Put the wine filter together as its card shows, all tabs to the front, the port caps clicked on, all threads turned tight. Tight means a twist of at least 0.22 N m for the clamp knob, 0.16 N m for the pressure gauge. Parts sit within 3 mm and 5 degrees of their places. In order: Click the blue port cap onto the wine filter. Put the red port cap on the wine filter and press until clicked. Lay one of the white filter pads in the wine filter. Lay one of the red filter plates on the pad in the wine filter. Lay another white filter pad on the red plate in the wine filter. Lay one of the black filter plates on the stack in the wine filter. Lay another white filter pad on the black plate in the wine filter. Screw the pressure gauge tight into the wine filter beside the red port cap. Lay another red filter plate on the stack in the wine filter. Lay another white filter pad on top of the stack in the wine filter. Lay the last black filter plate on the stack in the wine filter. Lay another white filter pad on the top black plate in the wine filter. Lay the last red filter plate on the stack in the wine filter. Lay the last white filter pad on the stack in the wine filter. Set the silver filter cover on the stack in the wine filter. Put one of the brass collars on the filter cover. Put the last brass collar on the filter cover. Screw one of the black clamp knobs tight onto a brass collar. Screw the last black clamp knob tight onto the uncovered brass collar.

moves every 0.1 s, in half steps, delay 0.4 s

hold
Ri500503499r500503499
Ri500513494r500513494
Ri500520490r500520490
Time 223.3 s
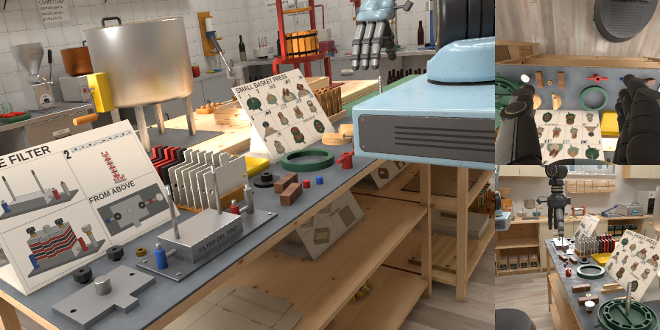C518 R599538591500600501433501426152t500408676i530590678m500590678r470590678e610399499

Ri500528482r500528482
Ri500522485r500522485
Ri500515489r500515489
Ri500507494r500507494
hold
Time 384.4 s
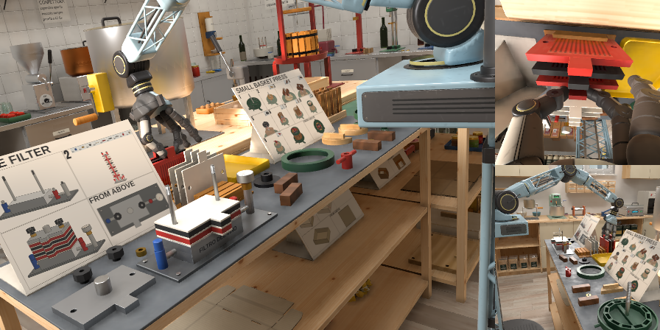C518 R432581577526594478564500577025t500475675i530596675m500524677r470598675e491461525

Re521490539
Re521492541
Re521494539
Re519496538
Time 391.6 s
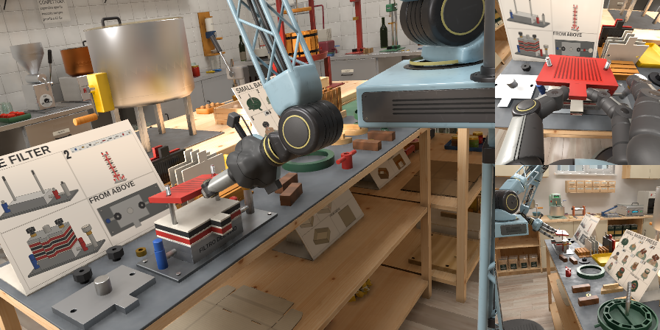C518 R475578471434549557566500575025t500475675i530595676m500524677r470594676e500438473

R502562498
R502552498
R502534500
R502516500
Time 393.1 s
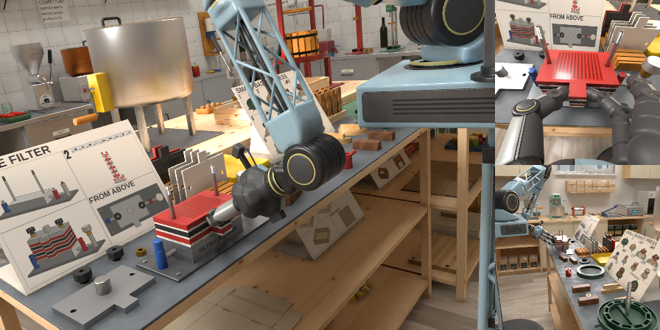C518 R475593470435550557566500575028t500474676i530595676m500524678r470594676e492453469

R507458493t500487500i500520489m500511500r500516491
R500430502499502506500t500488500i500520488m500512500r500521488
R487410514498502512500i500516489m500508500r500514491
R470394527497502518500i500510492r500511492
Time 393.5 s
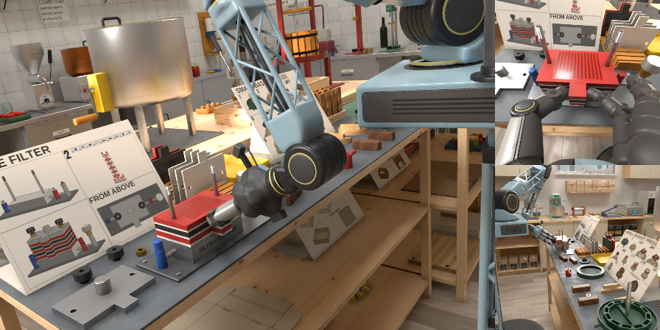C518 R476593470435550557566500575031t500472675i530596676m500526678r470595676e492453468

R460388539494504521500i500506495r500507494
R445396555490506522500i500504497r500507495
R432414569484506521500
R425444585476504518500
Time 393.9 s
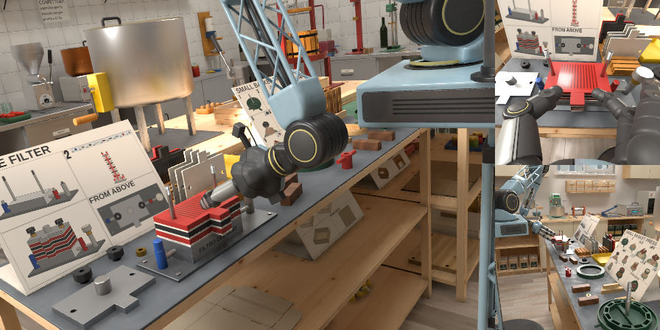C518 R475580470433548557566503575055t500460676i530618663m500538678r470617664e499441471

R423470597471502515500
R433486607466498510500i500501499r500501499e555450586
R444490612463492503500e573438557
R469492600466486496500e579438547
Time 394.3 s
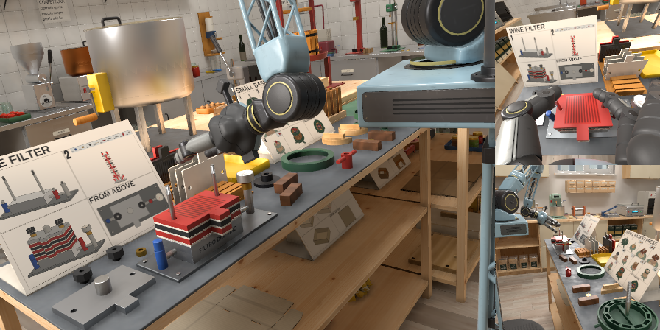C518 R467561479429542556567516572057t500459675i530623658m500539678r470624657e511423484

R489496581472486489500r500502498e573452557
R497502569474486485500e565464565
R500502563477486483500e560472568
R503502562479486484500
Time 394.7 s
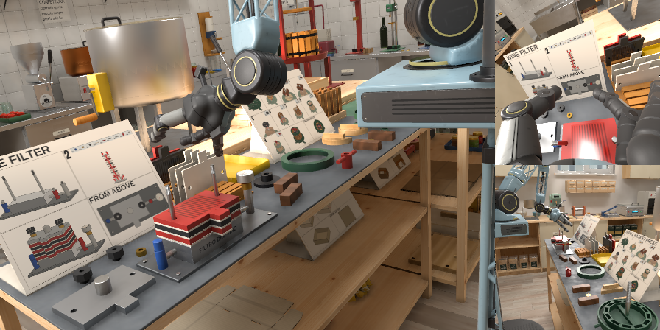C518 R450555501425548545565539565058t500458675i530624657m500539678r470623658e523412500

R505504560478486477500
R508502556479486472500
R512502553480484468500
R513502551482484468500
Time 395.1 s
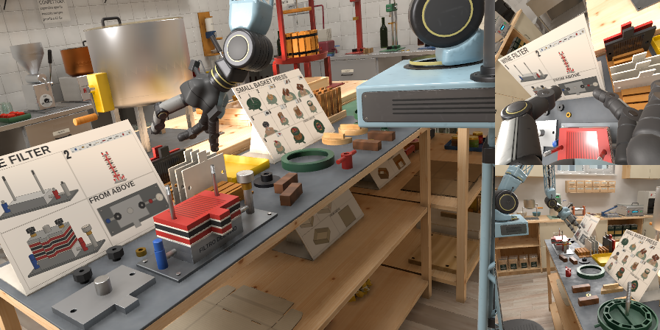C518 R449555516426561528562546563058t500458675i530625657m500539678r470623659e536404512

R512506555482484466500
R514510554481484460500
R515512552482484456500
R513514549484484456500
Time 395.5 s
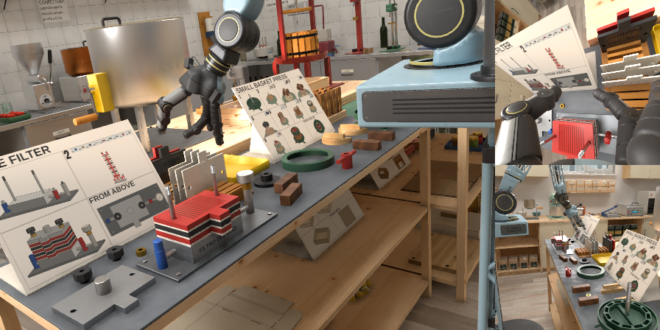C518 R450556526434574514564545563058t500458675i530625657m500539678r470623659e547400523

R511516547484484454500
R512524545485484450500e444548538
R512530543486482446500
R512536543488482445500
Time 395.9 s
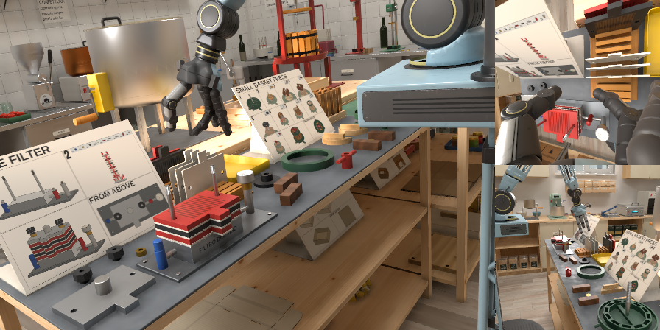C518 R454557537454589498567536564058t500458675i530625657m500539678r470623659e551401533

R509542540490484445500
R505546536491484449500
R499546526494490466500
R493538513
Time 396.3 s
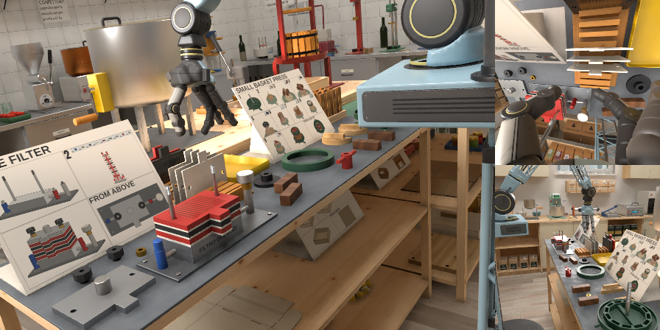C518 R458562547491598483569518570058t500458675i530625657m500539678r470623659e541410541

R496520501500498498500
hold
R498502500
hold
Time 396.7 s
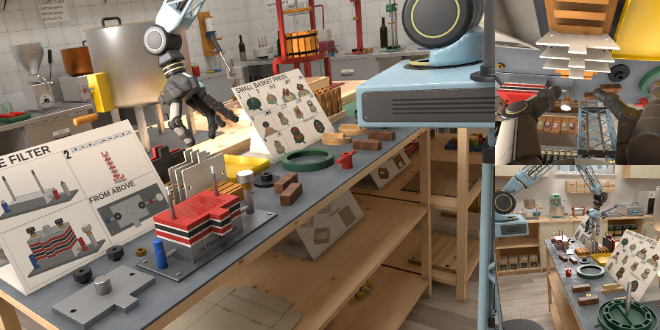C518 R460570555525594477565501576058t500458675i530625657m500539678r470623659e525426547

hold
hold
hold
R496518497t500503500m500497500r500502498
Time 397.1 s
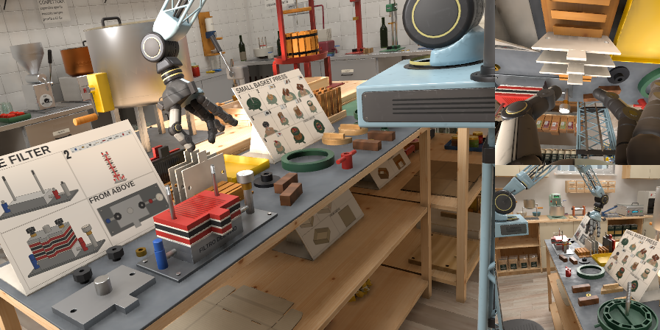C518 R460573555526594477565500576058t500458675i530625657m500539678r470623659e522429547

R493536495t500506500m500493500
R495544495t500510500m500490500
R496534497502500500500t500511500m500489500
R500518498t500511500m500489500
Rt500511500m500488500
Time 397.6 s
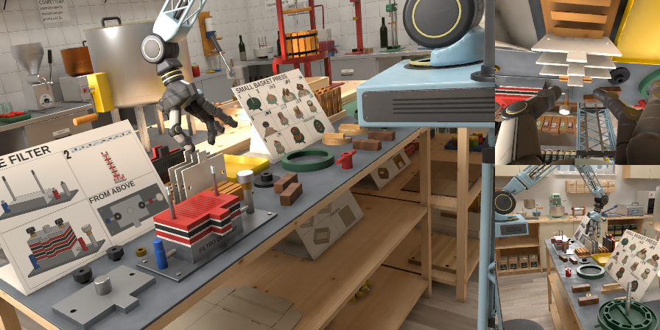C518 R459574555526594477565500576057t500459676i530625657m500539678r470623659e522429547

Rt500501500m500497500
Rt500507498i500496504m500488496r500500499
Rt500515494i500493506m500476489r500497502
Rt500521492i500493506m500469486r500494505
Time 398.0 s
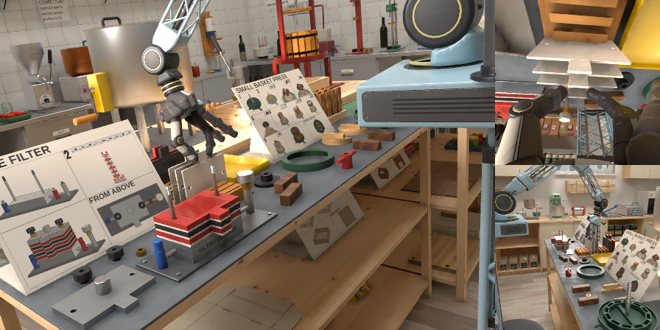C518 R459581554526594478565500576035t500469676i530625657m500527678r470622660e518434548

Ri500492506r500494505
Rt500521492i500492506m500470487r500495504
Ri500492506r500496503
Ri500492505r500496503
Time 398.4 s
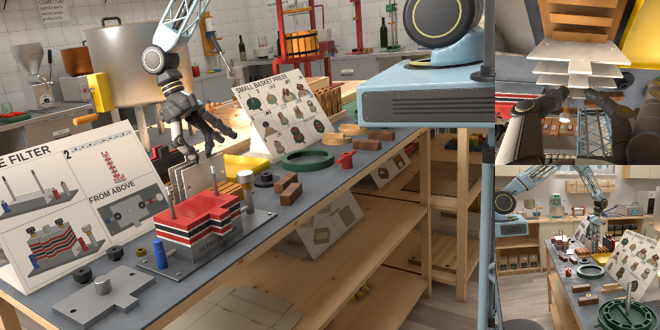C518 R459581554526594478565500576026t500473675i530620661m500522677r470617664e518433547

Ri500492505
Ri500492505r500498501
Ri500492505
hold
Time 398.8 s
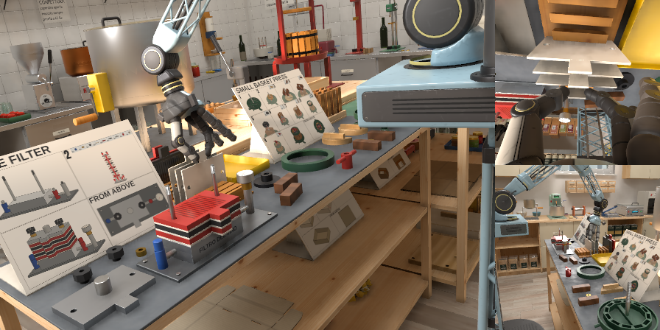C518 R459581554526594478565500576025t500473675i530611668m500522677r470610669e518433547

Rr500497502
Rr500496502
R502496500
R502478500e512490502
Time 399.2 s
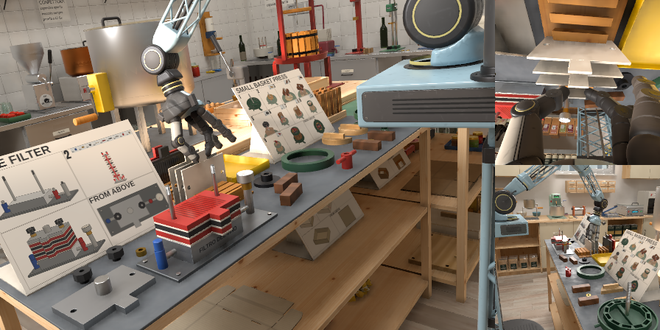C518 R459581554526594478565500576025t500473675i530602673m500522677r470607670e518433547

R500454500r500496502
R500426502
R500404500r500495502
R500382500
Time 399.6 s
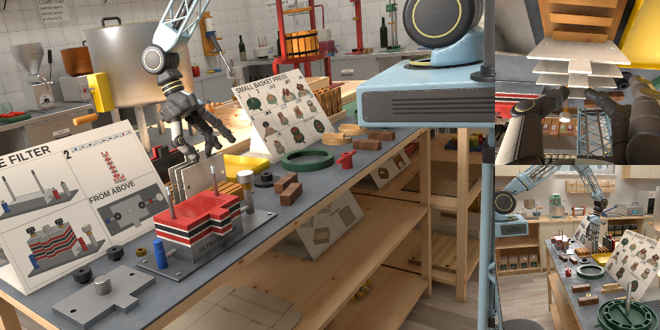C518 R459581554526594478565500576025t500474675i530600675m500522677r470603673e519433547

R497370495500500502500r500497501e550440475
R484374479499502514500r500496501
R467390459501506529500
R453426436502512543500
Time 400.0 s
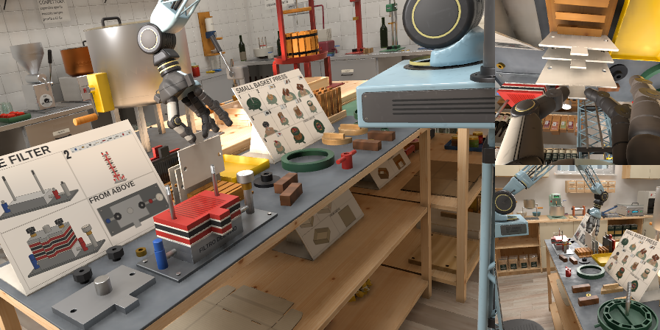C518 R459567555526594478565500576025t500474675i530600675m500522677r470600674e524426545

R444458422504514554500
R442482418503516558500
R444488418504518556500
R448490419504518554500
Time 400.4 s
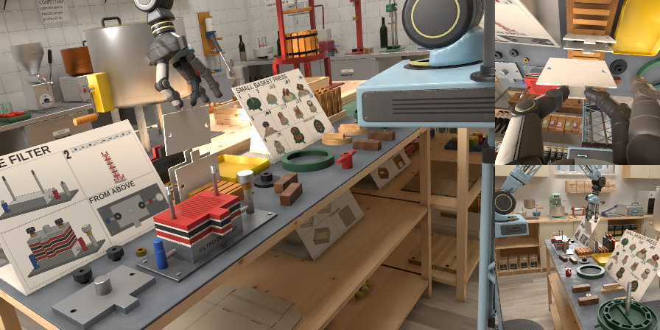C518 R454540549512597479566508574025t500474675i530600675m500522677r470594676e536412538

R456492418507520550500
R469496419507522548500
R475496418508522546500
R484498424509520540500
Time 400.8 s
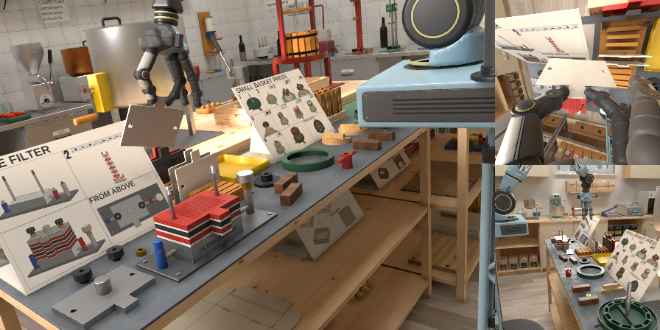C518 R441536532473595483567531568025t500474675i530600675m500522677r470594676e549401529

R496500434511518530500
R505502442510516524500
R510502445510516522500e491496453
R512504449510516520500e486502467
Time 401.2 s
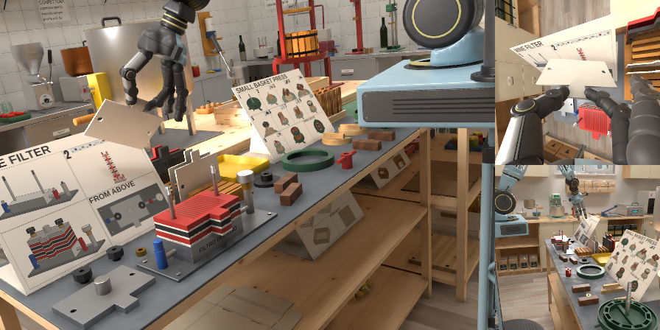C518 R433534516442581494563549561025t500474675i530600675m500522677r470594676e554396521

R516504448512516521500e481504472
R532506439519516518500e477506469
R547508436523518517500e471508460
R555510435526518515500
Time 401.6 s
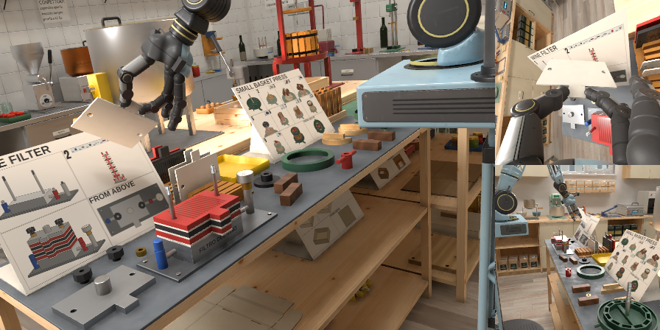C518 R434534505429570506560556557025t500474675i530600675m500522677r470594676e553394510

R563512439528516511500
R572516440533514506500
R580522444536512503500
R577538449538510501500
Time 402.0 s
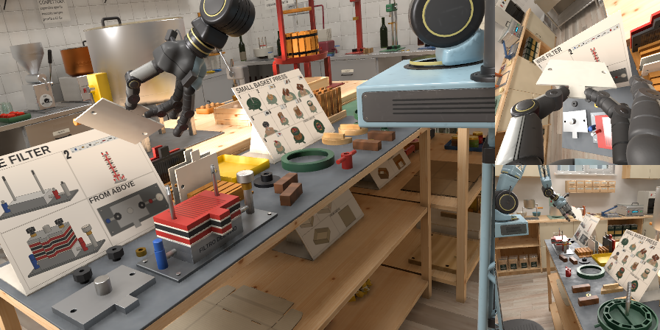C518 R439535495423561521560556557025t500474675i530600675m500522677r470594676e549395504

R571556457541508498500
R564568461542504494500
R555574468540500491500
R546578474538500491500
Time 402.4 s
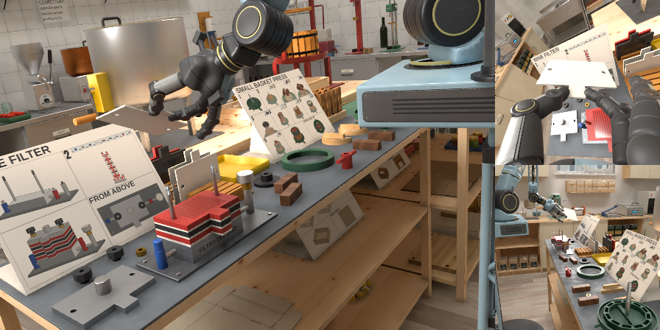C518 R456538482423548543563544564025t500474675i530600675m500522677r470594676e541399491

R541582479536500491500
R539580479532498492500
R532568482526498493500
R517550487515500495500
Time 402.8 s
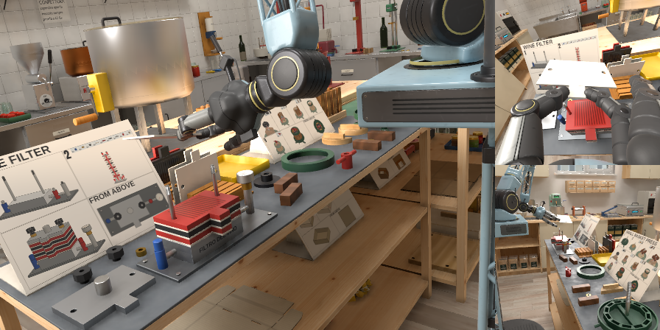C518 R468551475426537556566521572025t500474675i530600675m500522677r470594676e522413475

R505532493507500497500
hold
R500504500500500500500
R500498500
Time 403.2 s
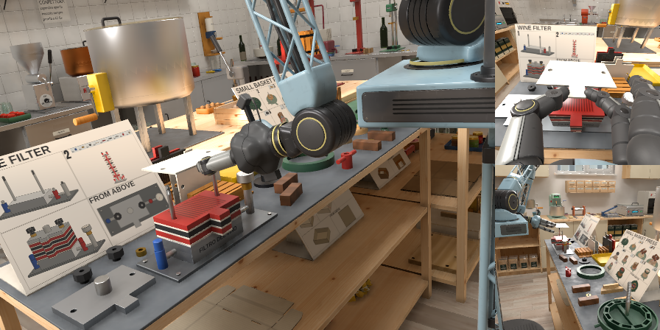C518 R475566471427529562565501576025t500474675i530600675m500522677r470594676e507434458

hold
hold
R500510502
R500522502
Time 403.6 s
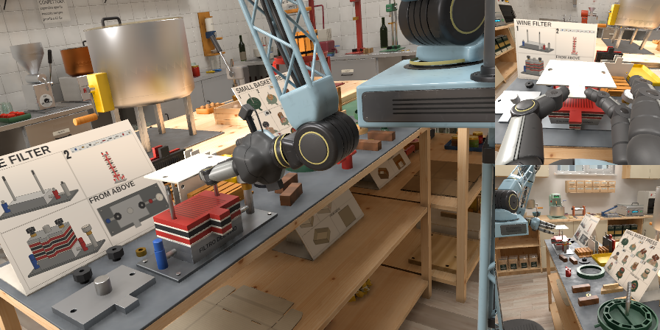C518 R475569470428528563566500575025t500474675i530600675m500522677r470594676e505439455

R500528502
R500526500
R500526500
R500528500
R500528500
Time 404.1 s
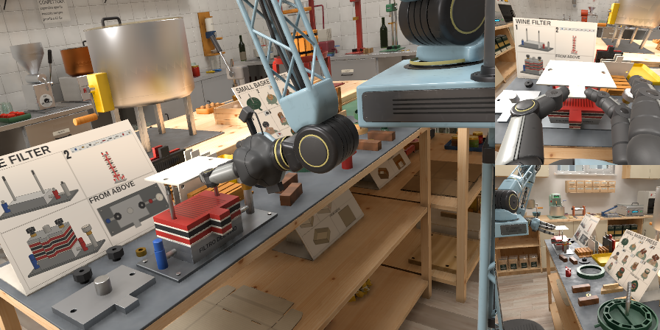C518 R475570471428529563566500575025t500474675i530600675m500522677r470594676e504441454

R502522500
R502512502
hold
R500500500
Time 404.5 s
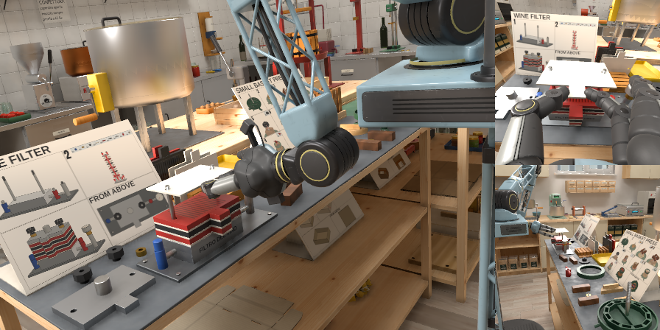C518 R475577470428529563566500575025t500474675i530600675m500522677r470594676e501447452

hold
R500502500
R500516500
R500532500
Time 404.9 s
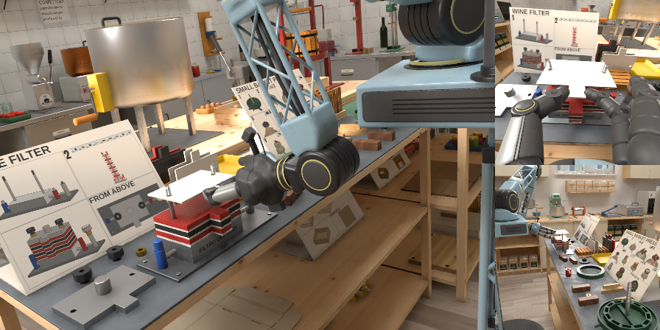C518 R475580471428528563566500575025t500474675i530600675m500522677r470594676e499450451

R500544500
R500546500
R502538500
R500526500
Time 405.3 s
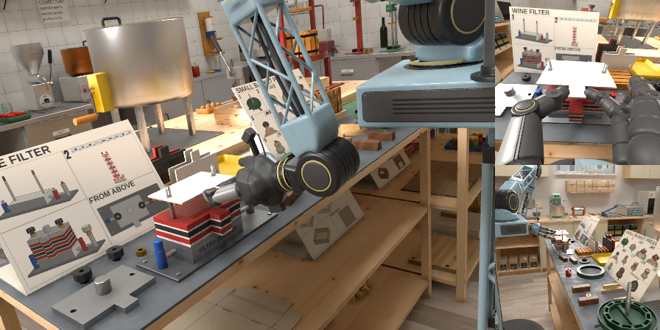C518 R475580470428529563566500575025t500474675i530600675m500522677r470594676e499451451

R500512500
hold
hold
R502500500t500516494m500477491
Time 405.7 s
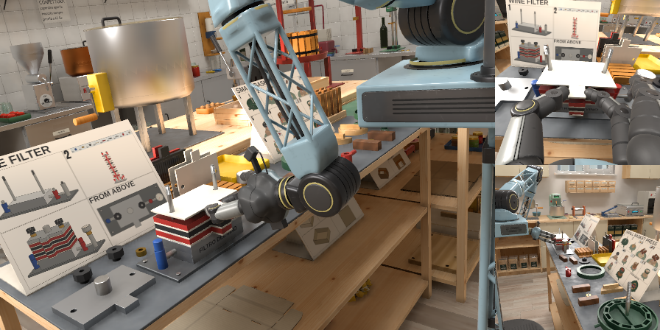C518 R475590470428528563566500575025t500474675i530600675m500522677r470594676e495460448

Rt500506499m500492498
R502500498t500499500m500500501
Rm500501500
R502500498
R504496499t500499500m500500499
